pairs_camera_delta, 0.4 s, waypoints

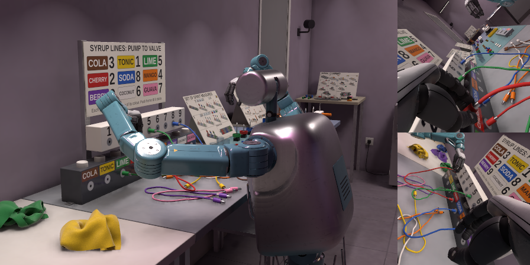R 162 -133 2027, -15 99 6, -87 -10 -48, 24, tips 15 27 124, 24 67 125, 6 66 125. L -231 13 1677, 7 83 55, -31 55 -78, 9, tips 15 -33 125, 23 -57 125, 6 -57 125. Base. Camera 520, 0 -98 -18

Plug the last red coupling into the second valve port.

R: position x=+0 y=+0 z=+0 rotation rx=-0.1 ry=+0.0 rz=+0.0 grip=+1 thumb thumb_x=+0 thumb_y=+0 thumb_z=+0 index index_x=+0 index_y=+0 index_z=+1 middle middle_x=+0 middle_y=+0 middle_z=+0 | L: position x=-10 y=-8 z=+14 rotation rx=+1.6 ry=+6.7 rz=+0.4 grip=-9 thumb thumb_x=+4 thumb_y=-32 thumb_z=-14 index index_x=-3 index_y=+15 index_z=-7 middle middle_x=-1 middle_y=+14 middle_z=-7 | base forward=+0 left=+0 turn_left=+0.0
